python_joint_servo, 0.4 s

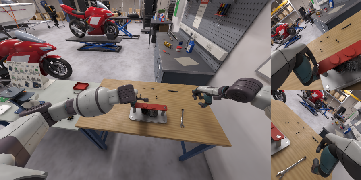R joints 74 81 -70 123 60 -52 34, 593 -364 179, 0 -1 -100, 96 26 0, 13, tips 24 34 133, 26 82 136, 8 54 93. L joints 63 42 -66 129 25 -95 75, 569 73 127, 1 0 -100, -100 -5 -1, 0, tips 24 -43 134, 28 -70 136, 9 -55 78. Torso joints 531. Base. Camera 157 10 671, 71 9 -70, 12 -99 0
right.servo_j([1.295, 1.407, -1.222, 2.139, 1.046, -0.903, 0.596])
right.gripper.move(0.013)
right.move_thumb(0.024, 0.034, 0.133)
right.move_index(0.026, 0.082, 0.136)
right.move_middle(0.008, 0.054, 0.093)
left.servo_j([1.103, 0.727, -1.153, 2.256, 0.440, -1.658, 1.300])
left.gripper.move(0.000)
left.move_thumb(0.024, -0.043, 0.134)
left.move_index(0.028, -0.070, 0.136)
left.move_middle(0.009, -0.055, 0.078)
torso.move(0.531)
base.move(0.000, 0.000, 0.000)

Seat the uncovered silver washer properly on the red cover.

right.gripper.move(0.014)
right.move_index(0.026, 0.082, 0.135)
left.servo_j([1.109, 0.727, -1.146, 2.260, 0.450, -1.667, 1.297])
left.move_thumb(0.025, -0.051, 0.129)
left.move_index(0.029, -0.061, 0.131)
